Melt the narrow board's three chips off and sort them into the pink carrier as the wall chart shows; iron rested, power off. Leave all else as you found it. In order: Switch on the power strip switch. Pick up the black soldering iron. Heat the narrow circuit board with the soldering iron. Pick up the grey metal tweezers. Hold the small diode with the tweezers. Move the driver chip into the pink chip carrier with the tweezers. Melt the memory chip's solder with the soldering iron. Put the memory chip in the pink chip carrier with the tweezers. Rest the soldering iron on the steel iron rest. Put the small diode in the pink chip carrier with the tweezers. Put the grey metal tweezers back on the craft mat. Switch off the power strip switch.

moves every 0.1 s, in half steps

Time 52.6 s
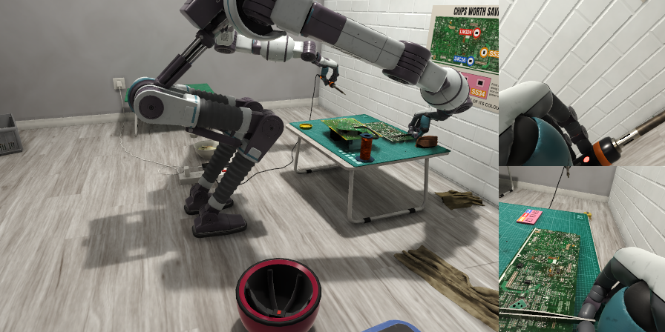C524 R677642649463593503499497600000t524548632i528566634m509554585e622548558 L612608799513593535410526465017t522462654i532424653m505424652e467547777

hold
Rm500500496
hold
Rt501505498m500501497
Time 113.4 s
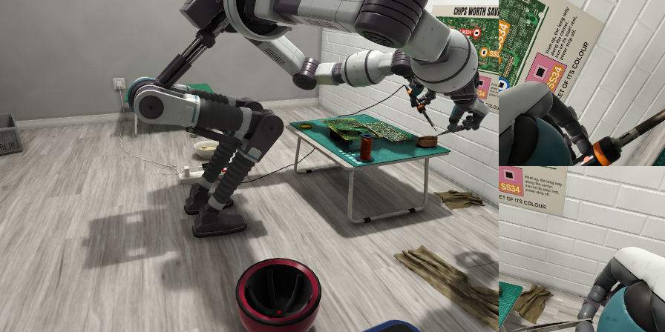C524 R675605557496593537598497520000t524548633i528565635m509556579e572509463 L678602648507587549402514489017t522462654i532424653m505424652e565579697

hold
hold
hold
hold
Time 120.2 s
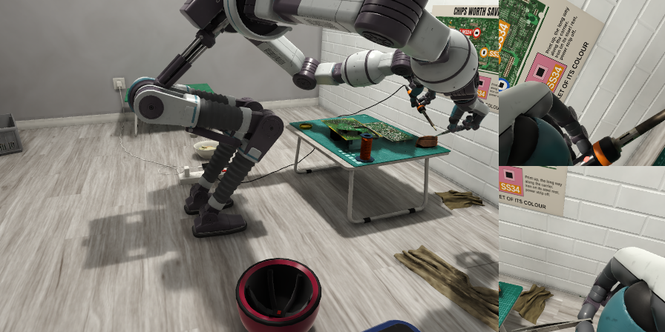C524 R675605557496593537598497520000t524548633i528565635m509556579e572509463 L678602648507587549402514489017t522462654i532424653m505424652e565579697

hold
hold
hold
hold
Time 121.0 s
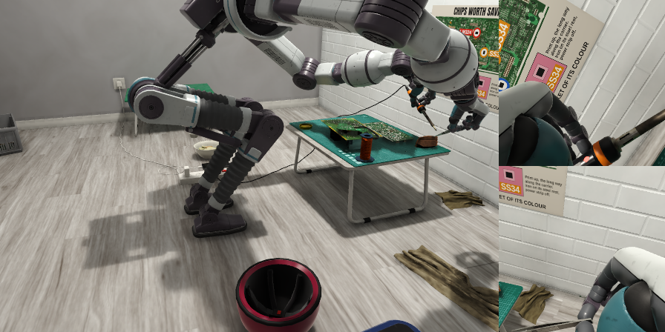C524 R675605557496593537598497520000t524548633i528565635m509556579e572509463 L678602648507587549402514489017t522462654i532424653m505424652e565579697

hold
hold
hold
hold
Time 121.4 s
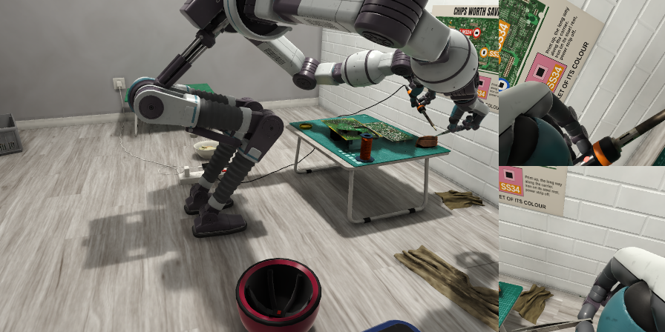C524 R675605557496593537598497520000t524548633i528565635m509556579e572509463 L678602648507587549402514489017t522462654i532424653m505424652e565579697

hold
hold
hold
hold
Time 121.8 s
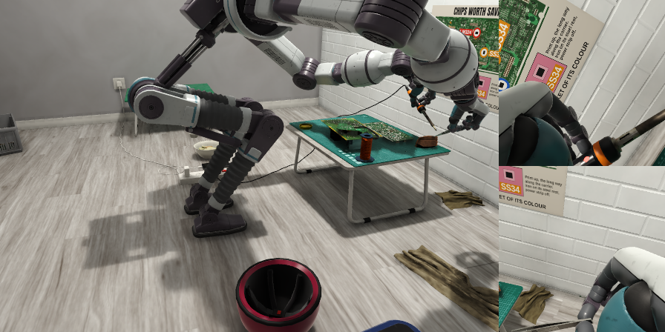C524 R675605557496593537598497520000t524548633i528565635m509556579e572509463 L678602648507587549402514489017t522462654i532424653m505424652e565579697

hold
hold
hold
hold
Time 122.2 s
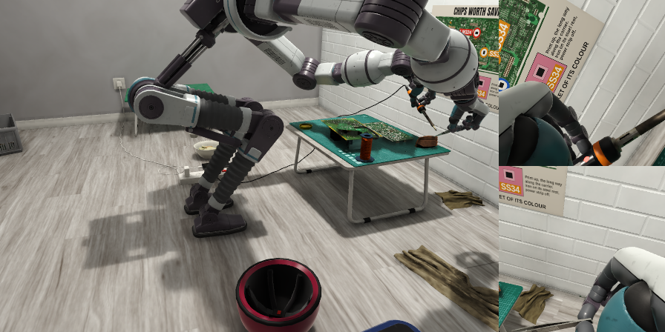C524 R675605557496593537598497520000t524548633i528565635m509556579e572509463 L678602648507587549402514489017t522462654i532424653m505424652e565579697

hold
hold
hold
hold
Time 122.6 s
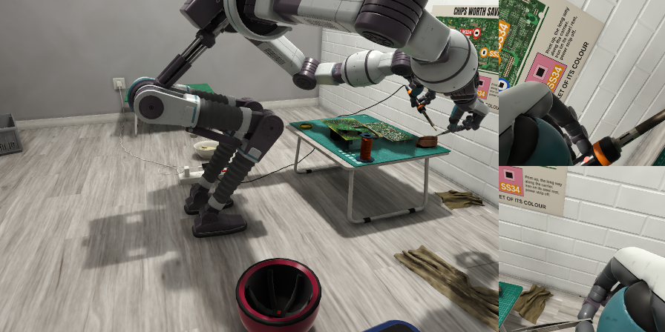C524 R675605557496593537598497520000t524548633i528565635m509556579e572509463 L678602648507587549402514489017t522462654i532424653m505424652e565579697

hold
hold
hold
hold
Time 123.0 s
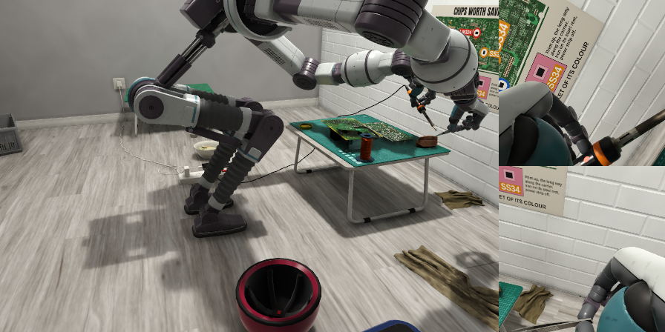C524 R675605557496593537598497520000t524548633i528565635m509556579e572509463 L678602648507587549402514489017t522462654i532424653m505424652e565579697

hold
hold
hold
hold
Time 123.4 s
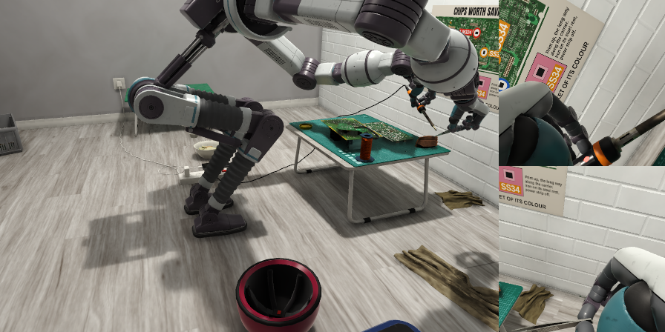C524 R675605557496593537598497520000t524548633i528565635m509556579e572509463 L678602648507587549402514489017t522462654i532424653m505424652e565579697

hold
hold
hold
hold
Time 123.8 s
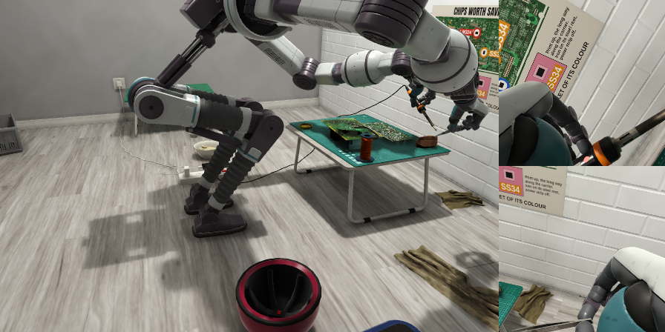C524 R675605557496593537598497520000t524548633i528565635m509556579e572509463 L678602648507587549402514489017t522462654i532424653m505424652e565579697

hold
hold
hold
hold
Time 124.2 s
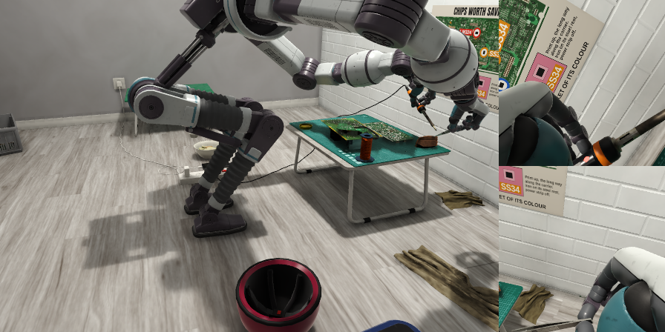C524 R675605557496593537598497520000t524548633i528565635m509556579e572509463 L678602648507587549402514489017t522462654i532424653m505424652e565579697

hold
hold
hold
hold
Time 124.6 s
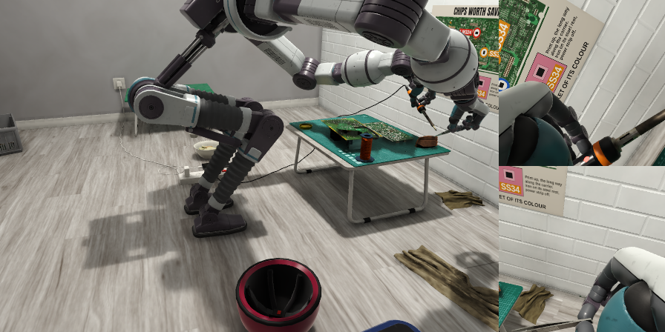C524 R675605557496593537598497520000t524548633i528565635m509556579e572509463 L678602648507587549402514489017t522462654i532424653m505424652e565579697

hold
hold
hold
hold
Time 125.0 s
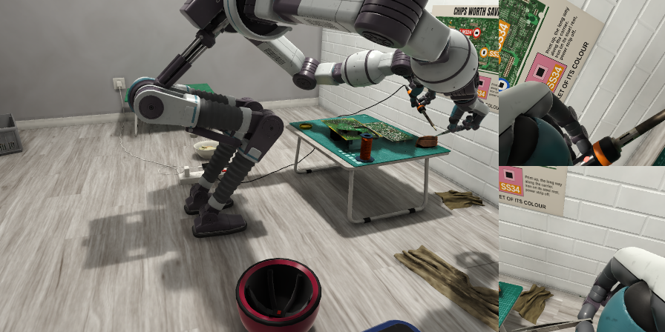C524 R675605557496593537598497520000t524548633i528565635m509556579e572509463 L678602648507587549402514489017t522462654i532424653m505424652e565579697

hold
hold
hold
hold
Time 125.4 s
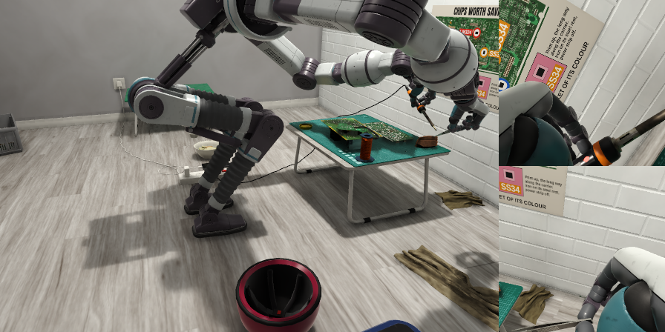C524 R675605557496593537598497520000t524548633i528565635m509556579e572509463 L678602648507587549402514489017t522462654i532424653m505424652e565579697

hold
hold
hold
hold
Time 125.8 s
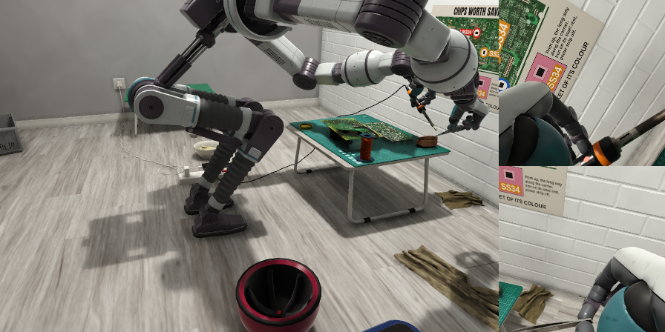C524 R675605557496593537598497520000t524548633i528565635m509556579e572509463 L678602648507587549402514489017t522462654i532424653m505424652e565579697

hold
hold
hold
hold
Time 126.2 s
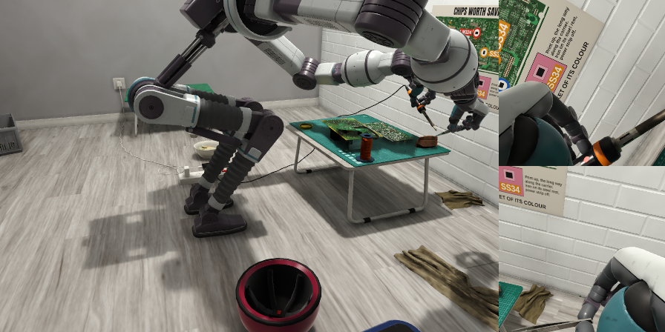C524 R675605557496593537598497520000t524548633i528565635m509556579e572509463 L678602648507587549402514489017t522462654i532424653m505424652e565579697

hold
hold
hold
hold
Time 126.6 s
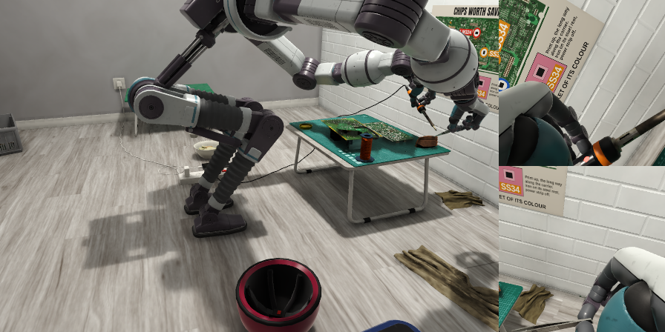C524 R675605557496593537598497520000t524548633i528565635m509556579e572509463 L678602648507587549402514489017t522462654i532424653m505424652e565579697

hold
hold
hold
hold
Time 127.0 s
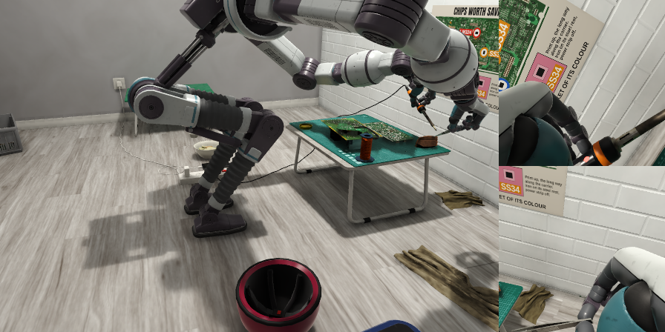C524 R675605557496593537598497520000t524548633i528565635m509556579e572509463 L678602648507587549402514489017t522462654i532424653m505424652e565579697

hold
hold
hold
hold
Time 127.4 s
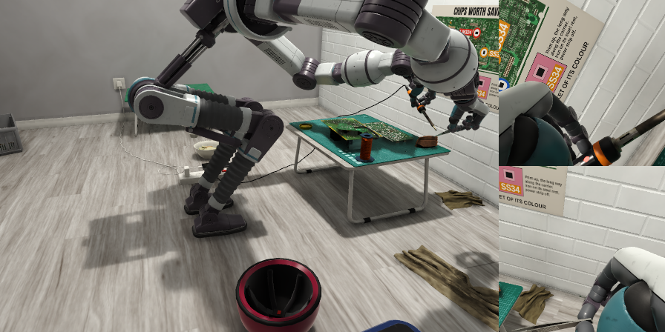C524 R675605557496593537598497520000t524548633i528565635m509556579e572509463 L678602648507587549402514489017t522462654i532424653m505424652e565579697

hold
hold
hold
hold
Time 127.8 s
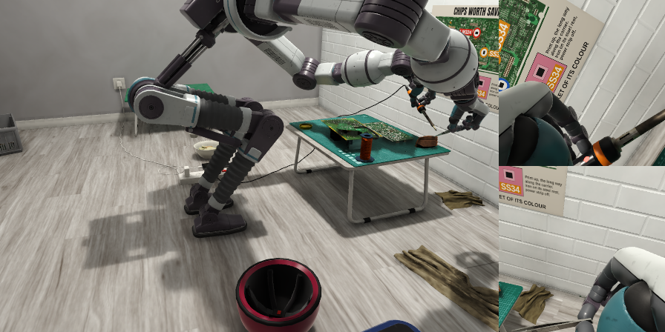C524 R675605557496593537598497520000t524548633i528565635m509556579e572509463 L678602648507587549402514489017t522462654i532424653m505424652e565579697

hold
hold
hold
hold
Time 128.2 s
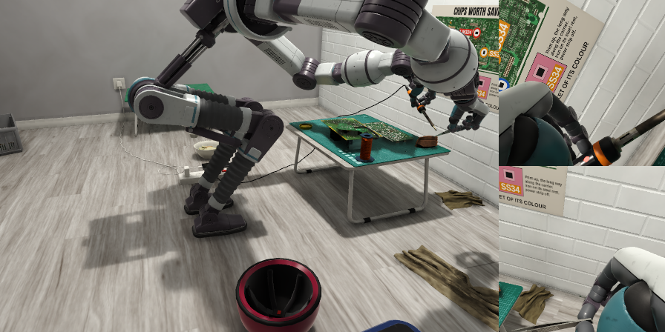C524 R675605557496593537598497520000t524548633i528565635m509556579e572509463 L678602648507587549402514489017t522462654i532424653m505424652e565579697

hold
hold
hold
hold
